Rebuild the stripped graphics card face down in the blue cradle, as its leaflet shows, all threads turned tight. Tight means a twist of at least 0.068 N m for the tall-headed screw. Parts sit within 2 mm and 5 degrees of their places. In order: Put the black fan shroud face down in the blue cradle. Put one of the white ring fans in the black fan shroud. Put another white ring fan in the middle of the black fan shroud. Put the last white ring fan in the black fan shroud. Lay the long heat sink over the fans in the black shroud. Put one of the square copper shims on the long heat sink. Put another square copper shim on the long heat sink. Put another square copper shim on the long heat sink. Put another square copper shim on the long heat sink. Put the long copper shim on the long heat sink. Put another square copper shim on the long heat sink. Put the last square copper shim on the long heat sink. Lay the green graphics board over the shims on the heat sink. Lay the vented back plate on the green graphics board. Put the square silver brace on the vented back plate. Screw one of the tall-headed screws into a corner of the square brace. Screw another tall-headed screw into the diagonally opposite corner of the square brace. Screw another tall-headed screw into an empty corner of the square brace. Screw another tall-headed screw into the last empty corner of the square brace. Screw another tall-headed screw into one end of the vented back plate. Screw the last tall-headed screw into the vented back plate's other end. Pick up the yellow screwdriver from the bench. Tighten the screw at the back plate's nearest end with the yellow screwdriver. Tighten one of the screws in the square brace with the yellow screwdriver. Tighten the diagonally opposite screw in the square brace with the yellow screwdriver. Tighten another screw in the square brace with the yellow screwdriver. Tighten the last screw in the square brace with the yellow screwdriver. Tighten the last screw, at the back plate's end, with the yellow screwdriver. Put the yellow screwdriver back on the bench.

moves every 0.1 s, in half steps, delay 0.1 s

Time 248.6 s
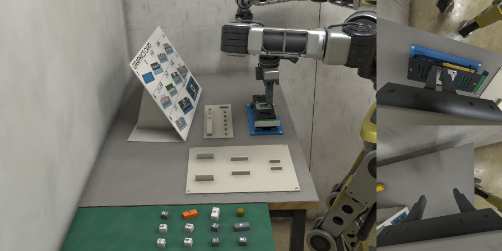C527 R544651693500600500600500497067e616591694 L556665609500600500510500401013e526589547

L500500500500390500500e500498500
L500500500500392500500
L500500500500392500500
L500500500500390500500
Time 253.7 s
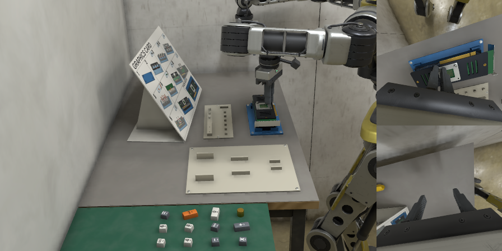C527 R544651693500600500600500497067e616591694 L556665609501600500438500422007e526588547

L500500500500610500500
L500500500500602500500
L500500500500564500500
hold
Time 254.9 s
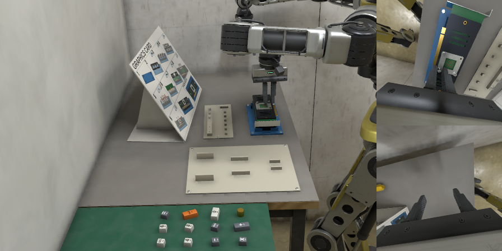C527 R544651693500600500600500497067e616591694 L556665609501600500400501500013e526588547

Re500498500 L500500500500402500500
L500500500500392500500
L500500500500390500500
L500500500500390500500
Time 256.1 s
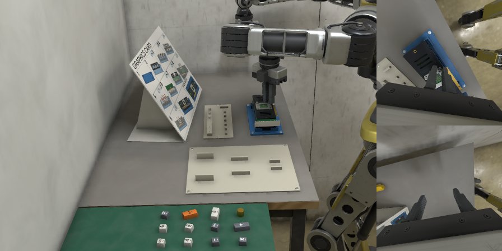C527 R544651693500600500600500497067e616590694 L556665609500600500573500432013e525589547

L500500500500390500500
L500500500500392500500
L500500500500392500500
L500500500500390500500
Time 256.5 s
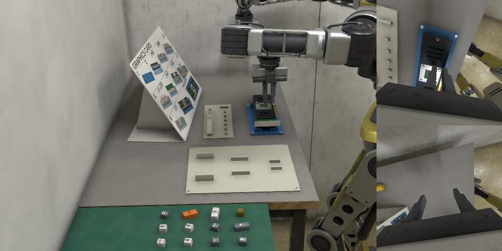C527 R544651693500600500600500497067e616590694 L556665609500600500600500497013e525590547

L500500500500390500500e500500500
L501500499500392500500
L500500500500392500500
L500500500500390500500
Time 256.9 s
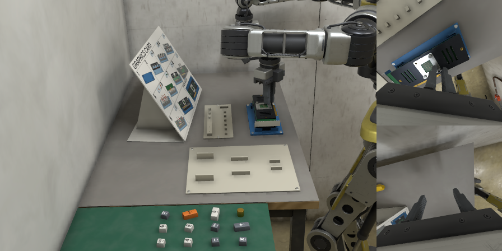C527 R544651693500600500600500497067e616590694 L556665609500600500562500578013e525590547

L500500500500390500500e500498500
L500500500500392500500
L500500500500392500500
L500500500499390499500
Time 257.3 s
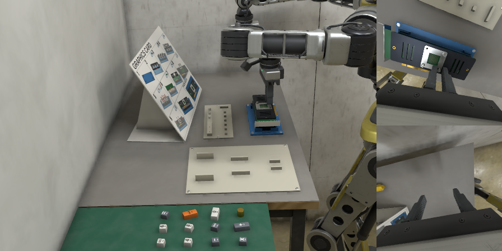C527 R544651693500600500600500497067e616591694 L556665609500600500485500599013e525591547

L500500500499414499500
L500500500500460500500
hold
L500500500500500500500
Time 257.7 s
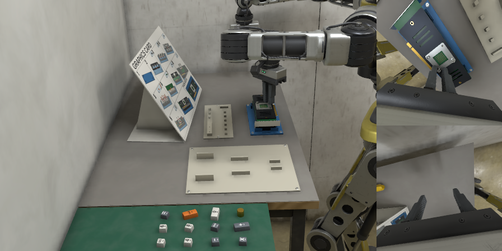C527 R544651693500600500600500497067e616590694 L556665609500600500440500580013e525592546

hold
L500500500500524500487
L500500500500568500500
L500500500500600500500e501492504
L500500500500608500500
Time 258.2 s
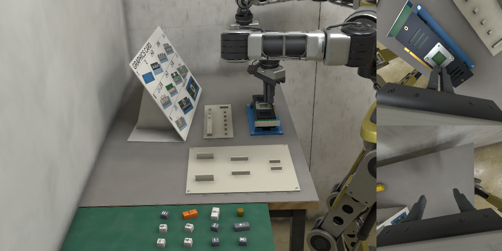C527 R544651693500600500600500497067e616590694 L556665609501600500460500592007e525592546

L500500500500608500500
L500500500500610500500
L500500500500610500500e501490504
L500500500500608500500
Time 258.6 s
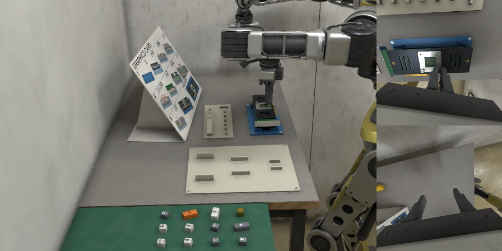C527 R544651693500600500600500497067e616591694 L556665609500600499540500592006e525591547

L500500500500608500500
L500500500500610500500
L500500500500610500500
L500500500501610499500
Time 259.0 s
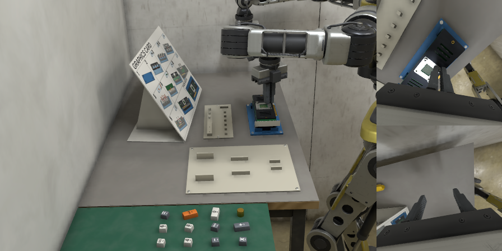C527 R544651693500600500600500497067e616590694 L556665609500600499590500543006e525590547

L500500500501608499500e501492501
L500500500500608500500
L500500500500610500500
L500500500500610500500
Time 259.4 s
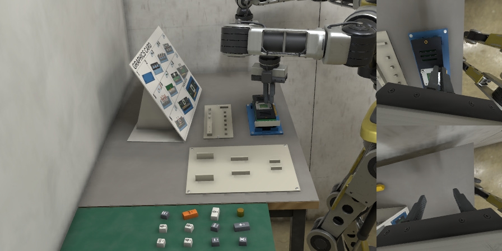C527 R544651693500600500600500497067e616590694 L556665609500600500593500463006e525589547

L500500500500608500500
L500500500500608500500
L500500500500610500500e500492500
L500500500500610500500
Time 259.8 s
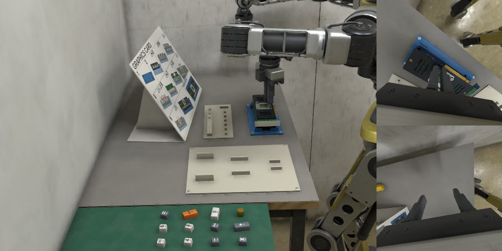C527 R544651693500600500600500497067e616590694 L556665609500600500526500403006e525589547

L500500500500610500500
L500500500500608500500
L500500500500608500500
L500500500500610500500
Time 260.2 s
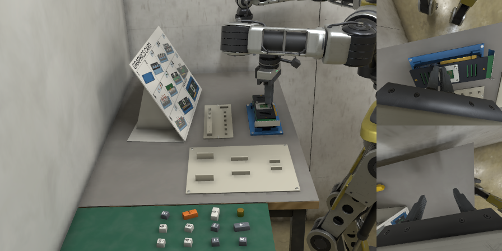C527 R544651693500600500600500497067e616590694 L556665609500600500447500415006e526588547

L500500500500610500500e503492506
L500500500500608500500
L500500500500584500500
L500500500500542500500
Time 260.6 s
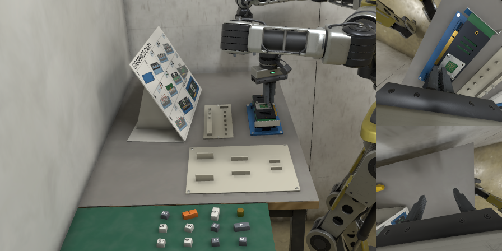C527 R544651693500600500600500497067e616591694 L556665609500600500402500482006e526587548

hold
hold
L500500500500498500510
L500500500500500500506
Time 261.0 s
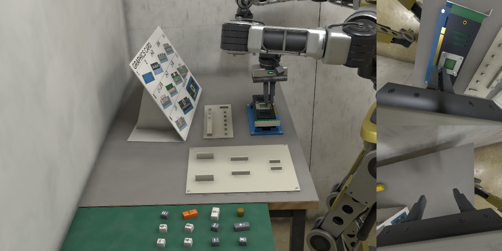C527 R544651693500600500600500497067e616591694 L556665609500600500400500500006e526587548

L500500500500500500500
hold
L500500500500492500500
L500500500500454500500
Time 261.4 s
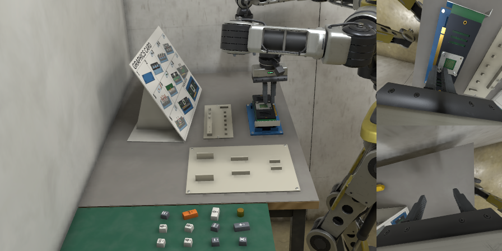C527 R544651693500600500600500497067e616591694 L556665609500600500400500500012e526587548

L500500500500414500500
L500500500500394500500
L500500500500392500500e500498500
L500500500500392500500
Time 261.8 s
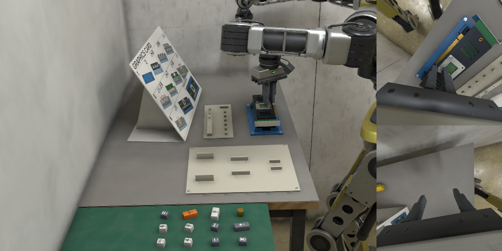C527 R544651693500600500600500497067e616591694 L556665609500600500414500448012e526588547

L500500500500390500500
L500500500500390500500
L500500500500390500500e500498500
L500500500500390500500
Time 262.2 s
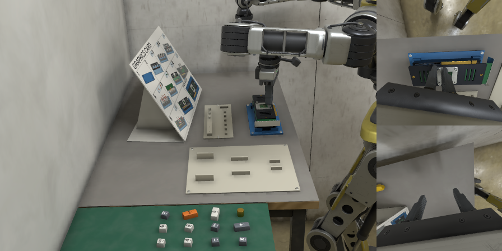C527 R544651693500600500600500497067e616591694 L556665609500600500480500402012e526589547

L500500500500392500500
L500500500500392500500
L499500501500390500500
L500500500500390500500e500498500
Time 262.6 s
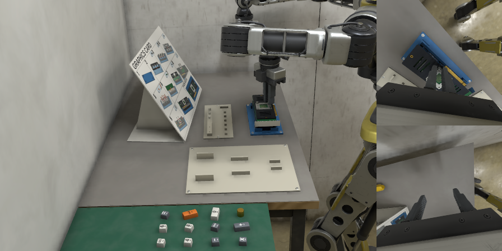C527 R544651693500600500600500497067e616591694 L556665609500600500558500418012e525589547

L500500500500392500500
L500500500500392500500
L500500500500390500500
L500500500499390501500
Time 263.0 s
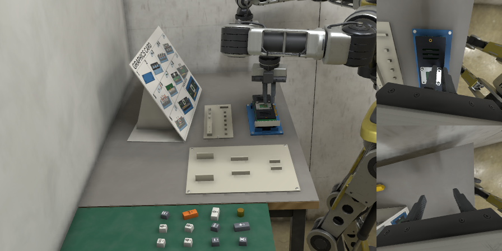C527 R544651693500600500600500497067e616590694 L556665609501600500599499487012e525589547

L500500500499392501500e501500504
L500500500500392500500
L500498500500390500500
L500498500500390500500
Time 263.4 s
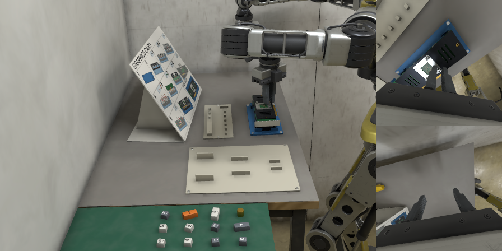C527 R544651693500600500600500497067e616591694 L556665609500600499583500556012e525590547

L500502500500392500500
L500502500500392500500e500498500
L500500500500390500500
L500500500499390501500
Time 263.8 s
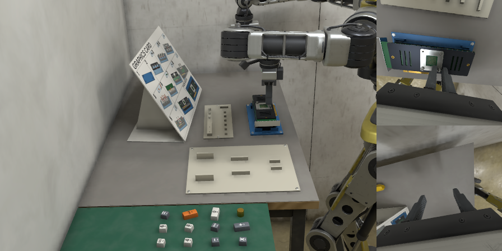C527 R544651693500600500600500497067e616591694 L556665609501600500505500600012e525591547

L501500499500398500500
L500500500500438500500
L500500500500478500500
hold
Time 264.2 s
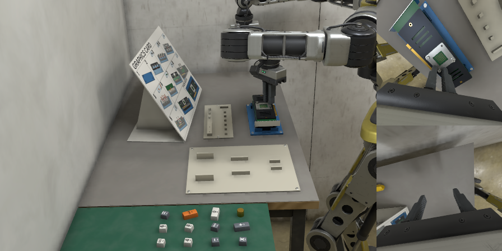C527 R544651693500600500600500497067e616591694 L556665609500600500441500581012e525592546

hold
L500500500500546500487
L500500500500592500500
L500500500500608500500
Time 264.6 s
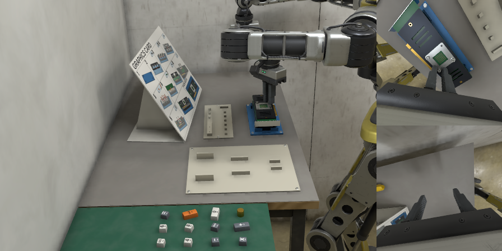C527 R544651693500600500600500497067e616591694 L556665609500600500443500582012e525592546

L500500500500610500500e501492504
L500500500500610500500
L500500500500608500500
L500500500500608500500
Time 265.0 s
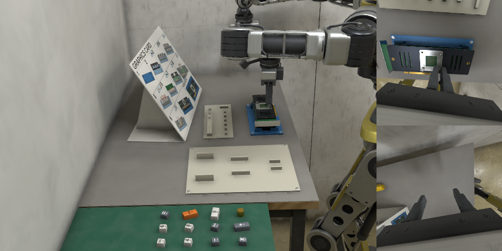C527 R544650693500600500600500497067e616590694 L556665609500600500531500595007e525591547

L500500500500610500500e500494500
L500500500500610500500
L500500500500608500500
L500500500500608500500e500492500
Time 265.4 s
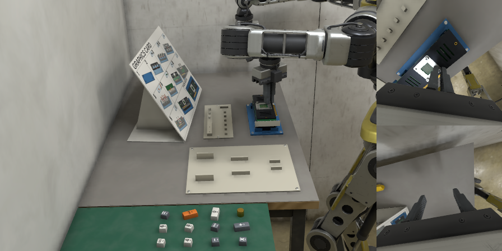C527 R544651693500600500600500497067e616591694 L556665609500600500586500551007e525590547

L500500500500610500500
L500500500500610500500
L500500500500610500500
L500500500500608500500
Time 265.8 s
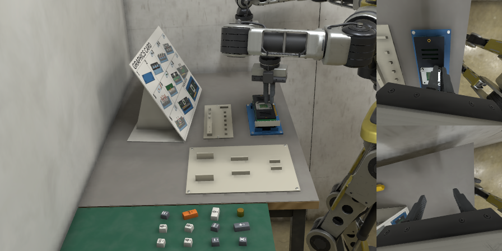C527 R544651693500600500600500497067e616591694 L556665609500600500596500472007e525589547

L500500500500608500500e500492500
L500500500499610499500
L500500500500610500500
L500500500500608500500
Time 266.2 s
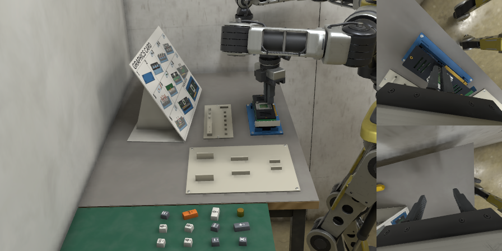C527 R544650693500600500600500497067e616590694 L556665609500600500535500406007e526588547

L500500500500608500500
L500500500500610500500
L500500500500610500500e500492500
L500500500500610500500
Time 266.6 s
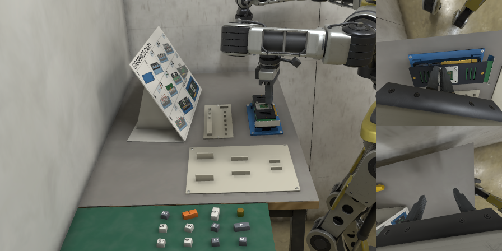C527 R544651693500600500600500497067e616591694 L556665609500600500456500410007e526589547

L500500500500610500500
L500500500500610500500
L500500500500602500500
L500500500500564500500
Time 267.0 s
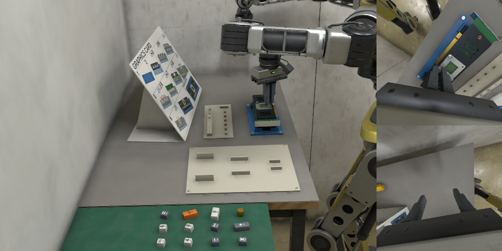C527 R544651693500600500600500497067e616590694 L556665609501600500404501472007e526588547

hold
hold
hold
L500500500499500501510
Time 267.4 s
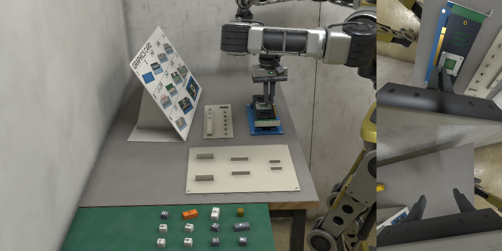C527 R544651693500600500600500497067e616590694 L556665609501600500400501499006e526588547

L500500500499500501509
L500500500500500500500
hold
L499492501500498500500
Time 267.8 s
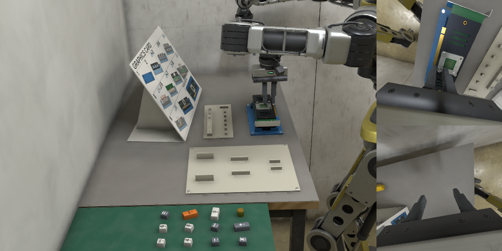C527 R544651693500600500600500497067e616590694 L556665609500600500400500499015e526588548

L497476500500492500500
L484472498500470500500e500480489
L463484496500434500500e499484482
L449494496500406500500
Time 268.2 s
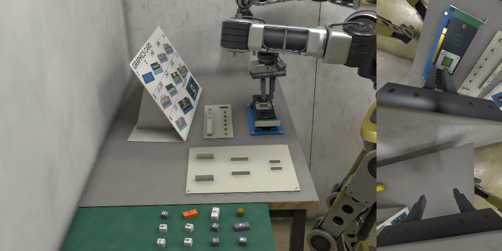C527 R544651693500600500600500497067e616591694 L555661609500600500401500489015e526585546

L446498496500396500500
L445500494500396500500
L445500494500396500500
L445500494500394500500e499496482
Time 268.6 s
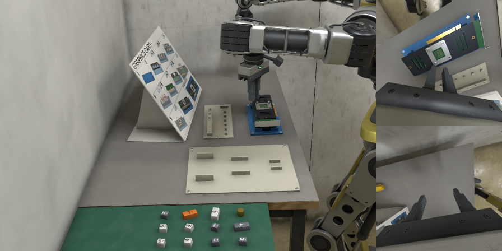C527 R544651693500600500600500497067e616590694 L542660608500600500442500419015e525585541

L446500496500394500500e500492489
L445500497500394500500
L445500494500396500500
L445500494500396500500
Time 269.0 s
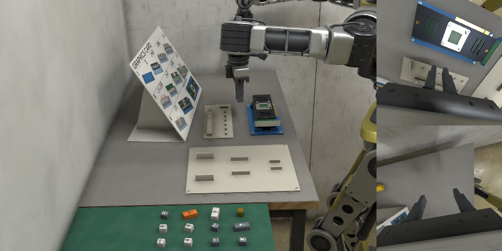C527 R544651693500600500600500497067e616591694 L530660607501600500519500402015e525585538

L445500494500394503500
L446500496500394503500
L445500494500396500500e500498500
L445500494500396500500e500498503
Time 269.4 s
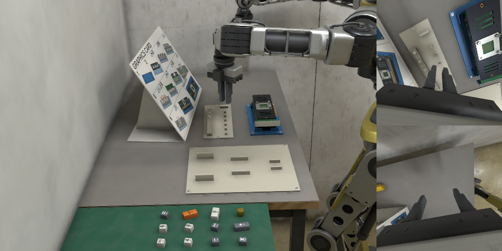C527 R544651693500600500600500497067e616590694 L518660606500600500583500445015e525586537

L446500496500396500500e501496504
L455510496500410500500
L466528499501434501500
L480546500501460501500
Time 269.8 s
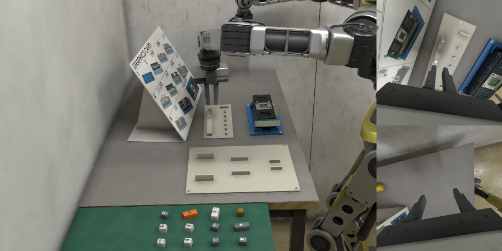C527 R544651693500600500600500497067e616591694 L507662605500600500599500513015e525585538

L492554500
L497550500
L500536500500500500500
L500520500
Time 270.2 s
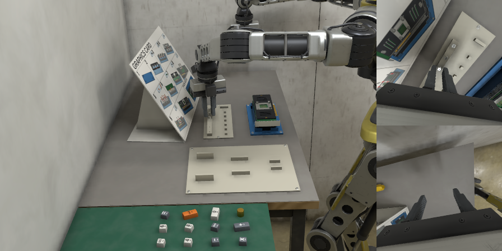C527 R544651693500600500600500497067e616591694 L505673605500600500597500524015e525591540

L500508500
hold
hold
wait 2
L500500500500500500484
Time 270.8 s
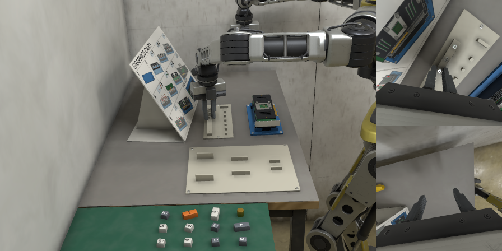C527 R544651693500600500600500497067e616591694 L505674605500600500597500524015e525593540

hold
hold
hold
L500492500
L500478500
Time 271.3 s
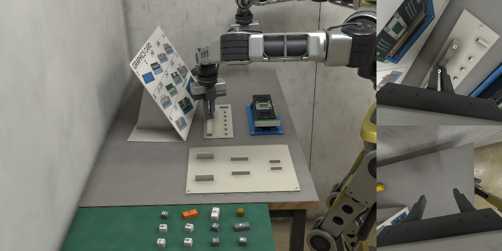C527 R544651693500600500600500497067e616591694 L505674605500600500597500524007e525593540

L500454500
L500428500
L514428498500480500500
L540452495500442500500
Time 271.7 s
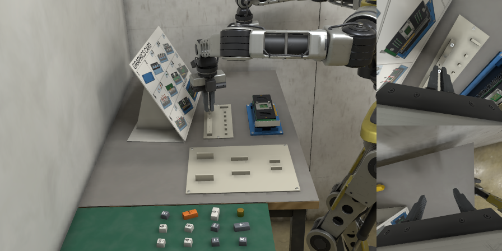C527 R544651693500600500600500497067e616591694 L505665605500600501597500524007e525588538

L557478493499414499500e503470486
L564492492499404499500e503476492
L565500490500400500500e503480492
L565502490500398500500e503484492
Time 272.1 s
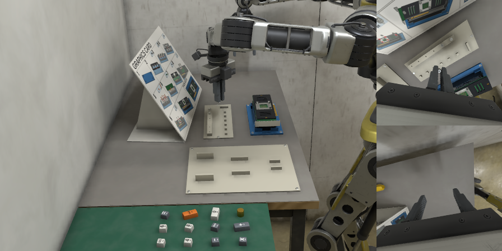C527 R544651693500600500600500497067e616590694 L516658603500600500569500572007e525581535

L567500492499398499500e503484497
L567500492499398499500e504480502
L567500492500400500500
L567500492500400500500
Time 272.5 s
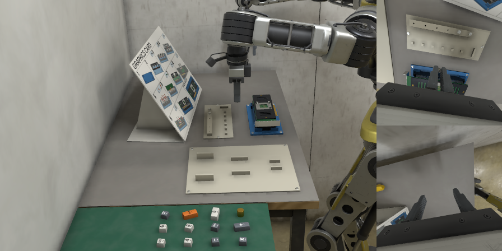C527 R544651693500600500600500497067e616591694 L529658602500600500510500600007e526577534

L561504492501406499500
L551510493501420499500
L534514495500444500500
L517518498499474499500
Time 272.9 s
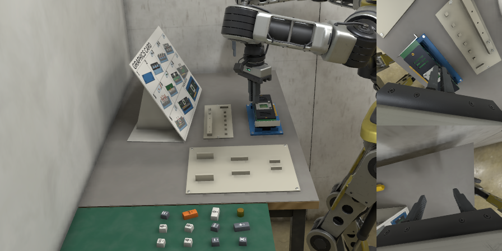C527 R544651693500600500600500497067e616591694 L543659600500600500442500582007e527575536

L506518500499492499500
hold
hold
hold
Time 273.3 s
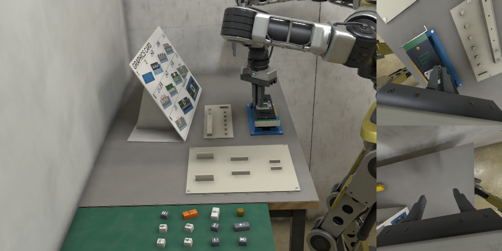C527 R544651693500600500600500497067e616591694 L546662599500600499428500569007e526576537

hold
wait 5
L499504499
L497508500
L499510501
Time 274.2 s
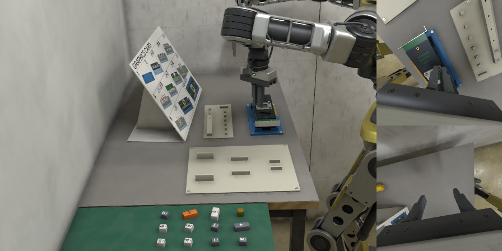C527 R544651693500600500600500497067e616591694 L546663599500600499428500569007e526576537

L500510500
L500508500
L500508500e500498503
Le500496503
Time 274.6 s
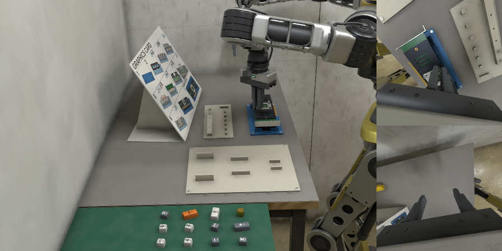C527 R544651693500600500600500497067e616591694 L546664599500600499428500569007e526578538

hold
hold
hold
L500500500500546500500
L500500500500592500500
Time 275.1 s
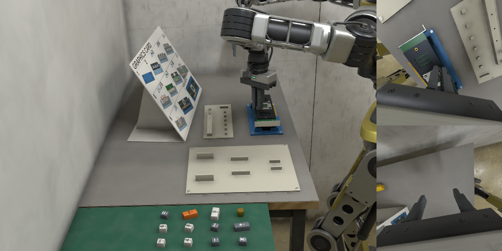C527 R544651693500600500600500497067e616590694 L546665599500600499428500569007e526577538

L500500500500608500500e500500497
L500500500500608500500
L500500500500610500500
L500500500500610500500
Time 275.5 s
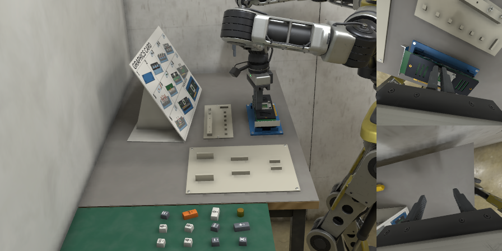C527 R544651693500600500600500497067e616591694 L546665599500600500494500600007e526578538

L500500500500610500500e501498504
L500500500499610501500
L500500500499608501500
L499500501499608499500
